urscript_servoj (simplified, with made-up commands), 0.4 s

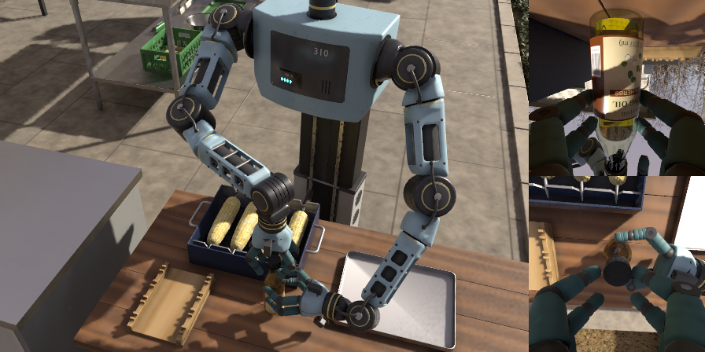R joints 62 -2 -82 72 -119 89 145, 435 80 190, 0 0 -100, -28 96 0, 33, tips 19 -25 131, 19 24 130, -19 24 130, -19 -24 131. L joints 27 28 -63 46 -30 71 -41, 417 79 95, 2 -99 -12, 100 2 0, 42, tips 19 28 130, 19 -30 131, -19 -30 131, -19 28 131. Torso joints 927. Base. Camera 1092 431 1068, -67 -38 -64, -48 87 -1
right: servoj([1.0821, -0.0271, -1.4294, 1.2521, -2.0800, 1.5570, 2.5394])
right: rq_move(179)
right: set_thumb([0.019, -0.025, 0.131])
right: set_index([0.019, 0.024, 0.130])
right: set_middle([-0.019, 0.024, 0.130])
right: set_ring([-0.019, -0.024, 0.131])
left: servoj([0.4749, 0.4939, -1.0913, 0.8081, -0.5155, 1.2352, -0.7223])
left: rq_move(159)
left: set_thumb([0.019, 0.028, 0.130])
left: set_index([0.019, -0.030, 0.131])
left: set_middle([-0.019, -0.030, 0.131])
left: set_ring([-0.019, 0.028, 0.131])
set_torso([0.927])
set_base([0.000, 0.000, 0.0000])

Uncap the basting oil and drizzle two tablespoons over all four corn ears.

right: servoj([1.0811, -0.0267, -1.4301, 1.2523, -2.0811, 1.5553, 2.5402])
right: rq_move(185)
right: set_thumb([0.019, -0.021, 0.132])
right: set_index([0.019, 0.026, 0.131])
right: set_middle([-0.019, 0.021, 0.131])
right: set_ring([-0.019, -0.021, 0.131])
left: rq_move(193)
left: set_thumb([0.019, -0.001, 0.119])
left: set_index([0.019, 0.016, 0.108])
left: set_middle([-0.019, 0.015, 0.108])
left: set_ring([-0.019, -0.014, 0.109])
set_base([0.000, 0.000, -0.0002])
